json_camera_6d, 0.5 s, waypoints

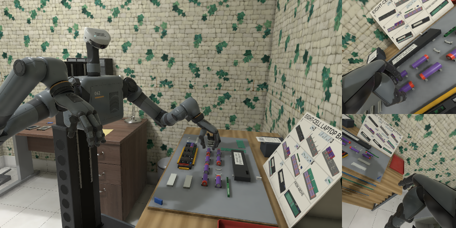R -257 68 693, -2 98 21, 89 11 -44, 96, tips 17 -13 122, 29 106 123, 6 107 125, -18 107 121. L 187 159 1147, -2 98 22, -98 -6 18, 29, tips 17 -24 123, 26 -70 125, 6 -70 125, -13 -40 67. Base. Camera 461, 2 -98 -22
{"right": {"position": [-0.257, 0.068, 0.693], "rotation": [0.454, -0.182, 0.872, 0.891, 0.113, -0.440], "gripper": 0.096, "thumb": [0.017, -0.013, 0.122], "index": [0.029, 0.106, 0.123], "middle": [0.006, 0.107, 0.125], "ring": [-0.018, 0.107, 0.121]}, "left": {"position": [0.187, 0.159, 1.147], "rotation": [-0.192, 0.214, -0.958, -0.981, -0.057, 0.184], "gripper": 0.029, "thumb": [0.017, -0.024, 0.123], "index": [0.026, -0.070, 0.125], "middle": [0.006, -0.070, 0.125], "ring": [-0.013, -0.040, 0.067]}, "base": [0.000, 0.000, 0.000]}

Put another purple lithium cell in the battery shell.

{"right": {"position": [-0.257, 0.068, 0.693], "rotation": [0.448, -0.191, 0.873, 0.894, 0.113, -0.434], "gripper": 0.096, "thumb": [0.017, -0.013, 0.122], "index": [0.029, 0.106, 0.124], "middle": [0.006, 0.107, 0.125], "ring": [-0.018, 0.107, 0.121]}, "left": {"position": [0.187, 0.181, 1.151], "rotation": [-0.192, 0.214, -0.958, -0.981, -0.057, 0.184], "gripper": 0.016, "thumb": [0.017, -0.030, 0.123], "index": [0.024, -0.061, 0.125], "middle": [0.006, -0.061, 0.125], "ring": [-0.013, -0.040, 0.067]}, "base": [0.000, 0.000, -0.001]}
